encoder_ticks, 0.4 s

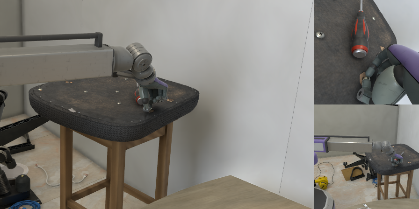R joints -52 88 308 19 -54 -44, 558 730 200, 13 -1 -99, 6 100 0, 0, tips 18 37 102, 19 57 103, 6 34 83, -9 30 75, -18 32 67. Torso joints 431. Camera 964 -713 783, -24 90 -35, 96 28 7
1461,3048,308,2260,1431,1548,0,18,37,102,19,57,103,6,34,83,-9,30,75,-18,32,67,431

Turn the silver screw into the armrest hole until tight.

1404,3044,292,1881,1446,2383,0,18,40,102,19,53,102,6,34,80,-9,30,71,-17,32,65,431
